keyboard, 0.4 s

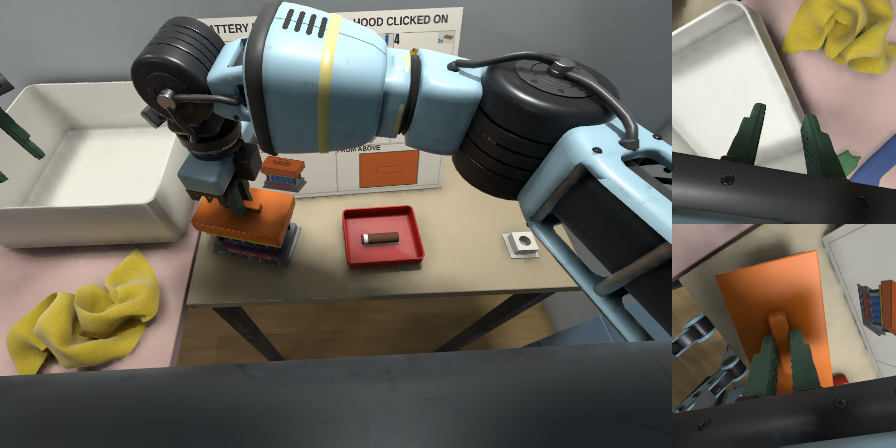R -142 380 279, -1 100 0, 21 0 98, 13. L -392 278 268, 0 100 1, -57 1 -82, 36. Base. Head -3 58. Camera 1297, 0 84 54, 100 0 0

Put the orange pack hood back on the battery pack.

R> d1 f8 x6
